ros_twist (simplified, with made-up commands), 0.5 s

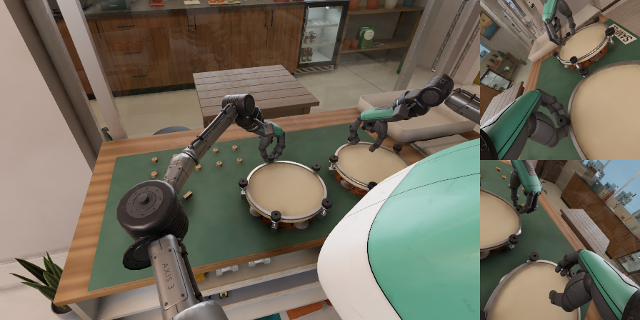R 629 -269 123, -1 -1 -100, 90 43 -1, 36, tips 15 21 124, 24 73 126, 7 72 125, -10 40 66, -22 39 60. L 685 -1 81, 0 1 -100, -36 93 1, 17, tips 17 -32 124, 23 -64 125, 6 -64 125, -10 -41 57, -22 -41 51. Base. Camera 112 214 569, 75 -16 -64, -22 -98 -1

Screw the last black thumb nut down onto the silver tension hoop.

right_twist: {linear: {x: 0.000, y: 0.000, z: 0.000}, angular: {x: 0.00, y: 0.00, z: 0.00}}
right_gripper: {position: 0.036}
right_thumb: {thumb_x: 0.000, thumb_y: 0.000, thumb_z: 0.000}
right_index: {index_x: 0.000, index_y: 0.000, index_z: 0.000}
right_middle: {middle_x: 0.000, middle_y: 0.000, middle_z: 0.000}
right_ring: {ring_x: 0.000, ring_y: 0.000, ring_z: 0.000}
right_little: {little_x: 0.000, little_y: 0.000, little_z: 0.000}
left_twist: {linear: {x: 0.003, y: 0.002, z: 0.031}, angular: {x: -0.01, y: 0.00, z: -0.31}}
left_gripper: {position: 0.021}
left_thumb: {thumb_x: 0.001, thumb_y: 0.041, thumb_z: 0.014}
left_index: {index_x: 0.003, index_y: -0.025, index_z: 0.006}
left_middle: {middle_x: 0.001, middle_y: -0.025, middle_z: 0.008}
left_ring: {ring_x: 0.000, ring_y: 0.004, ring_z: 0.002}
left_little: {little_x: 0.000, little_y: 0.000, little_z: 0.000}
cmd_vel: {linear: {x: 0.000, y: 0.000}, angular: {z: 0.000}}
